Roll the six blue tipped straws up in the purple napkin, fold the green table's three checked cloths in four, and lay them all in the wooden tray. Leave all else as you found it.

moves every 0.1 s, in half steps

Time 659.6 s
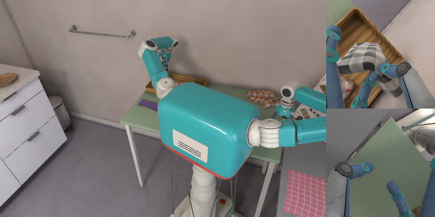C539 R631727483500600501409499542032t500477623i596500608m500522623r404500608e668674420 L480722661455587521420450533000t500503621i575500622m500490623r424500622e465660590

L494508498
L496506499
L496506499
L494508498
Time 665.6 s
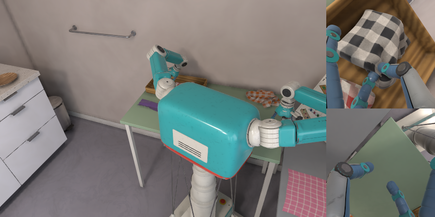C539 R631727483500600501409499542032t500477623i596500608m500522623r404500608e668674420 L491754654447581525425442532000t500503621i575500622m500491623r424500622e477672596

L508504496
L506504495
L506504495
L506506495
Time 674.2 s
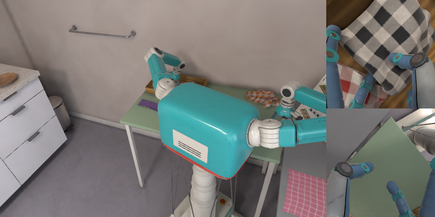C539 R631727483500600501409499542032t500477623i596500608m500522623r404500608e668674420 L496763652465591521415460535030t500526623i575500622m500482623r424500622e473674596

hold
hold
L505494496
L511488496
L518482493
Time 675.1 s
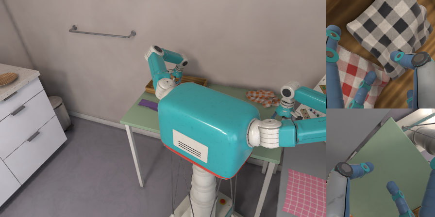C539 R631727483500600501409499542032t500477623i596500608m500522623r404500608e668674420 L501756650465591521415460535033t500528623i575500622m500482623r424500622e474671595

L515456491
L513456490499500502500
L511458489
L511458489
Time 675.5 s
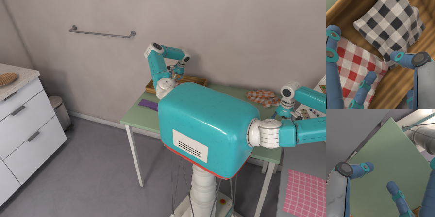C539 R631727483500600501409499542032t500477623i596500608m500522623r404500608e668674420 L504748648465591521416459535033t500528623i575500622m500482623r424500622e473666594

L511456489500498503500
L513456487
L513458487500500503500
L510458487
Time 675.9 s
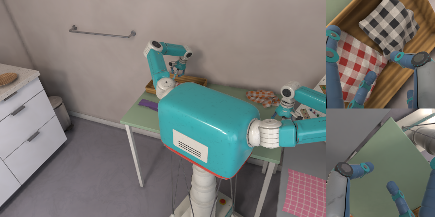C539 R631727483500600501409499542032t500477623i596500608m500522623r404500608e668674420 L507739646463591521416458534033t500528623i575500622m500482623r424500622e473662593

L510456487499500502500
L510460487e505478494
L509464489499500502500e506480495
L507472491500500503500
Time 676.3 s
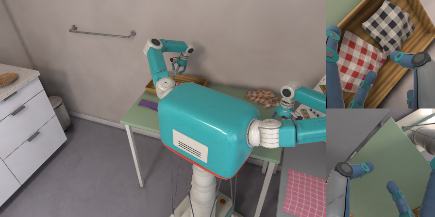C539 R631727483500600501409499542032t500477623i596500608m500522623r404500608e668674420 L509730643462590520417457534033t500528623i575500622m500482623r424500622e473658592

L505480494
L502488497
hold
hold
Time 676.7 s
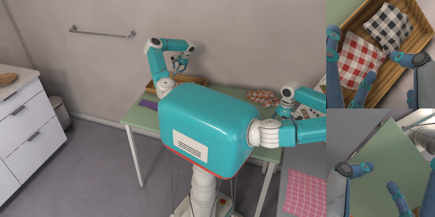C539 R631727483500600501409499542032t500477623i596500608m500522623r404500608e668674420 L510727642461590520417456534033t500528623i575500622m500482623r424500622e473657591

L498498499
B500500501
B500500510
B500500527
L494498498 B500500544
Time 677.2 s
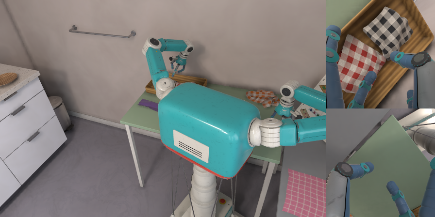C539 R632727485499600501409499541032t500477623i596500608m500522623r404500608e670674424 L507727641461590520416456533033t500528623i575500622m500482623r424500622e470657589

R497496500 B500502555
B500503560
L500498500 B500505559
B500507550
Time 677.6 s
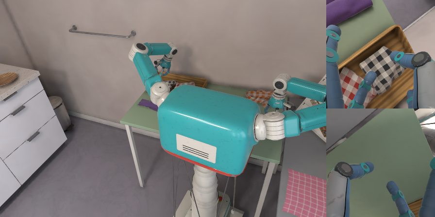C539 R628727500499600501403499525032t500477623i596500608m500522623r404500608e677674448 L479727634458590513412456518033t500528623i575500622m500482623r424500622e450657576

R498498499 B500509535
B500511516
R501498498 L504496501
L504496498
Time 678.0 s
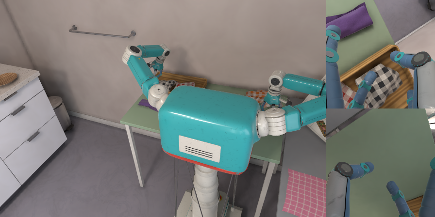C539 R626727508499600500401499517032t500477623i596500608m500522623r404500608e678674457 L466727629457590509411456511033t500528623i575500622m500482623r424500622e444657570

hold
hold
hold
R500498497
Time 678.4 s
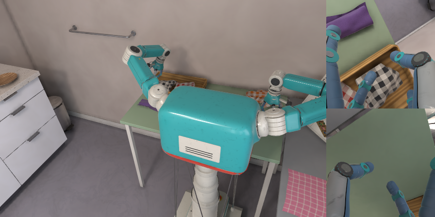C539 R626727508499600501401499517032t500477623i596500608m500522623r404500608e678674457 L466727628457590509411456511033t500528623i575500622m500482623r424500622e444657570

hold
hold
hold
R502498504500506500500t500501500 L504494495500498497500t500502500i521500486m500489500r479500486 B500500500
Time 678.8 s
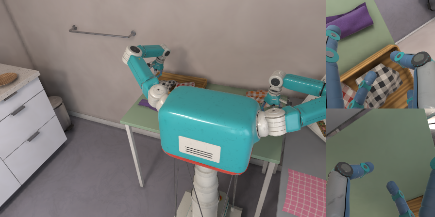C539 R626727507499600501401499517032t500477623i596500608m500522623r404500608e678674457 L466727628457590509411456511033t500528623i575500622m500482623r424500622e444657570

R504500511500512500500 L509490489499494492500t500504500m500487500
R505502519500518500500 L515488484500490487500r485500489
R507504523500522500500 L518486481499488484500r494500495
R511506529500526500500 L521482476499486482500m500497500
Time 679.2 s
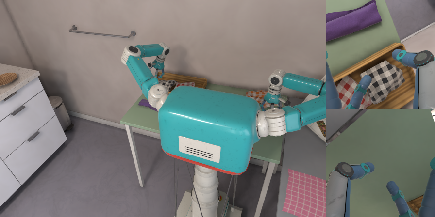C539 R627728512499600500404499529031t500478623i596500608m500522623r404500608e678675459 L469726625465593506407464505048t500532623i595500609m500470623r405500610e442657569

R511506531501530498500 L524480476498484480500
R511504531501532498500 L525480474499482479500
R511504531500530500500 L525482474499482479500
R510506533500530500500 L524482473499482479500
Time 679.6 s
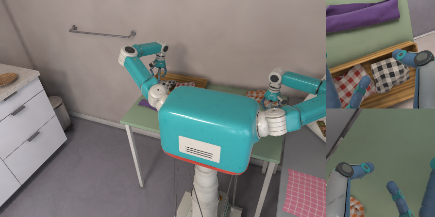C539 R630730519499600500414499550031t500478623i596500608m500522623r404500608e677677463 L475722620479598501402479493050t500532623i596500608m500468623r404500608e438656566

R511506534500532500500 L525482474499484479500
R513504533501532498500 L524482476499484479500
R511504531501530498500 L524480476499484479500
R511506531500530500500 L524480473496484479500
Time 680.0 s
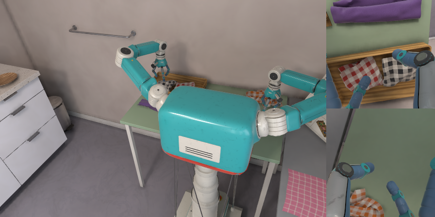C539 R632731525500600501426499567031t500478623i596500608m500522623r404500608e676678468 L480719615493600499402493482050t500532623i596500608m500468623r404500608e434655562

R511506531500532500500 L524482473496484479500
R510506533500530500500 L525482474499484479500
R510504533501530498500 L525482474499484479500
R511504531501530498500 L524482473499484479500
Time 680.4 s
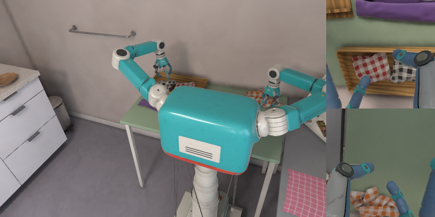C539 R635733533499600500444500583031t500478623i596500608m500522623r404500608e674680472 L486716609509600497405508470050t500532623i596500608m500468623r404500608e429656559

R511504531500530500500 L524484473498482480500
R510506530500530500500 L527486475493484479500
R511508529501528498500e492500517 L527490478490486480500
R510510526501528498500 L529496479486486479500
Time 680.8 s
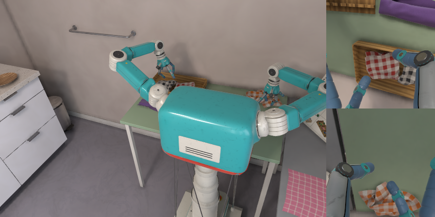C539 R638735541500600500467500594031t500478623i596500608m500522623r404500608e672681477 L493713603527596495413522456050t500532623i596500608m500468623r404500608e426656556

R507508523500526500500 L532500482483486479500
R506510522500526500500 L535502481480488480500e506498505
R508510522500526500500 L535504481480488480500
R508510522501526498500 L535504481480488480500
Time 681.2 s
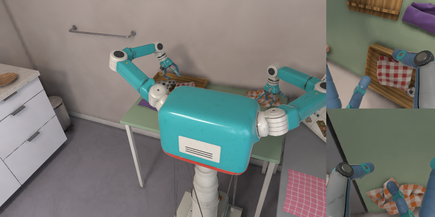C539 R640738546500600500487500599031t500478623i596500608m500522623r404500608e671683480 L501713599542590485421527445050t500532623i596500608m500468623r404500608e426656557

R506510522501524498500 L533506480478488480500
R506510522500524500500 L533504483478488480500
R508510522500526500500 L533504483480488480500
R508508522501526498500 L535504481480488480500
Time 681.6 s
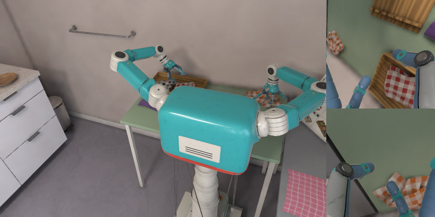C539 R641740551500600499504501600031t500478623i596500608m500522623r404500608e669684484 L508715595554580476430528434050t500532623i596500608m500468623r404500608e427659558

R506508522501524498500 L533504480480490480500
R507510521502524501500 L533504480480490480500
R507510521502526501500 L535504481480488480500
R507510521500526500500 L535504481479488481500
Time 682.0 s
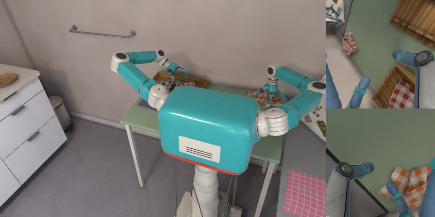C539 R643743557500600500526500597031t500478623i596500608m500522623r404500608e667686487 L517716590570565469442526423050t500532623i596500608m500468623r404500608e427662560

R506510522500524500500 L533506480479488481500
R506510522501524498500 L534506479479488478500
R507510521501526498500 L534504479480488480500
R507508521500526500500 L532506482479488481500
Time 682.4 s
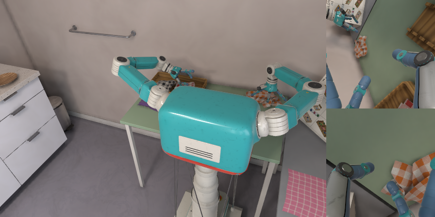C539 R645746562500600500544500590031t500478623i596500608m500522623r404500608e664688491 L525718586581549467452521414050t500532623i596500608m500468623r404500608e426670562

R507510521500524500500 L533506480480490480500
R508510522501524498500e485500516 L533506480480488480500
R507510521501526498500 L533504480480488480500
R505506519500524500500 L532504482482488481500
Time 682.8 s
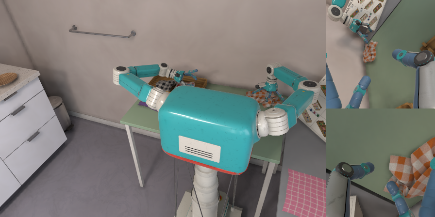C539 R647749567500600500561500580031t500478623i596500608m500522623r404500608e660689495 L533719582589531468463513408050t500532623i596500608m500468623r404500608e424685562

R505508519500520500500 L529504482482490484500
R506504515501516498500 L523502487485492486500
R503502510501512498500 L516500489490494490500
hold
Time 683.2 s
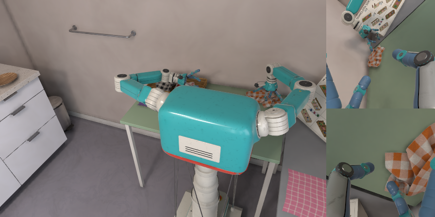C539 R648751570500600500570500572031t500478623i596500608m500522623r404500608e657691498 L538720579594519471469506405050t500532623i596500608m500468623r404500608e424696562

L502498497498500499500
hold
hold
R500502503500498500500
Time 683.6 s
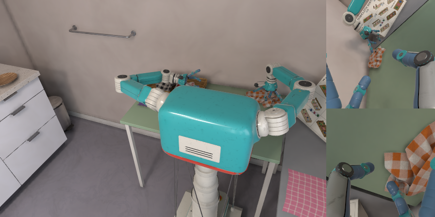C539 R648751570500600500571500571031t500478623i596500608m500522623r404500608e657691498 L539720579594518471470505405050t500532623i596500608m500468623r404500608e425697562

R504510508500496500500t500504499i499500501m500495498r501500501
R506518512500492500500t500500501i499500500m500499500r500500499
R506524515502488501500t500503499m500495499r501500500
R507528518502486501500t500499500i501500499m500501501r499500499
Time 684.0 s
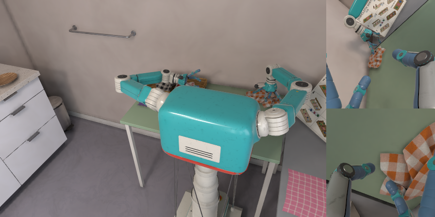C539 R649755573500600500566500575026t500480623i594500611m500520622r406500610e654693501 L539720579594518471470505405050t500532623i596500608m500468623r404500608e425697562

R508530519500486500500t500499500i502500498r498500498
R508532519500488500500i502500498r498500498
R507534518500488500500i503500497r497500497
R505532514501492498500r498500498
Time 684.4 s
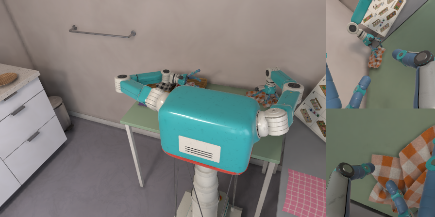C539 R651763577499600500559501581028t500479623i593500611m500521623r407500611e647698506 L539720579594518471470505405050t500532623i596500608m500468623r404500608e425697562

R504530508501494498500i503500497
R502522504
R499516502i503500497r498500498
R500508500
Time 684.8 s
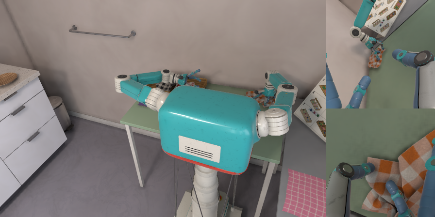C539 R652768579500600500556500583028t500479623i593500612m500521623r407500611e642701508 L539720579594518471470505405050t500532623i596500608m500468623r404500608e425697562

hold
Rr498500498
hold
Rr496500496
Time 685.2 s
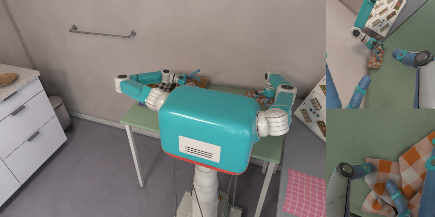C539 R652769579500600500556500583028t500479623i593500612m500521623r409500613e642701508 L538720579594518471470505405050t500532623i596500608m500468623r404500608e425697562

R498498499
R498502499
R500504497
R500504497
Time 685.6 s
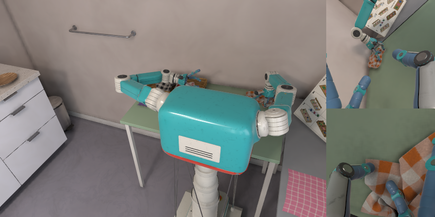C539 R652770579500600500557500582028t500479623i593500612m500521623r408500612e642702508 L538720579594518471470505405050t500532623i596500608m500468623r404500608e425697562

R498502499
R498502499
hold
R500504497m500501501
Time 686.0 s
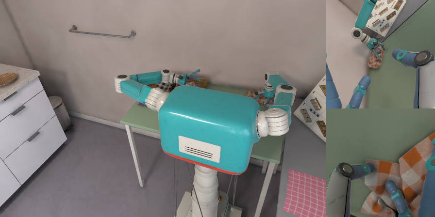C539 R652771579500600500557500582028t500479623i593500612m500520623r408500612e641702508 L538720579594518471470505405050t500532623i596500608m500468623r404500608e425697562

Rm500502501
hold
hold
Rt500505500m500497501
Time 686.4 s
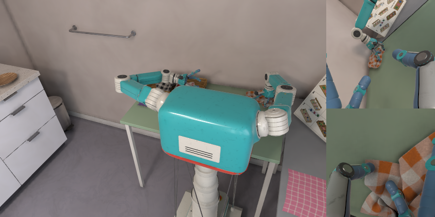C539 R652771579500600501557499582027t500479623i593500612m500520622r408500612e641702508 L538720579594518471470505405050t500532623i596500608m500468623r404500608e425697562

hold
Rt500505500m500497501
Rt500505500m500496501
Rt500505500
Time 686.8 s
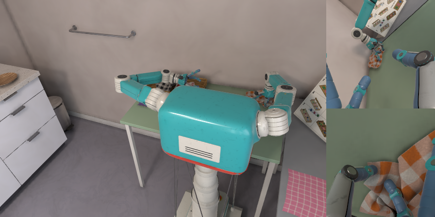C539 R652771579500600501557499582017t500485623i593500612m500516622r408500612e641702508 L538720579594518471470505405050t500532623i596500608m500468623r404500608e425697562

Rt500505500m500496501
Rt500505500m500496501
Rt500505500m500496501
Rt500505500m500496501
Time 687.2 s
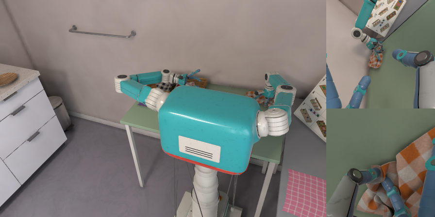C539 R652771579500600501557499582005t500491623i593500612m500510623r408500612e641702508 L538720579594518471470505405050t500532623i596500608m500468623r404500608e425697562

Rt500505500m500496501
Rt500505500m500496501
Rt500506499m500501500
Rt500506499
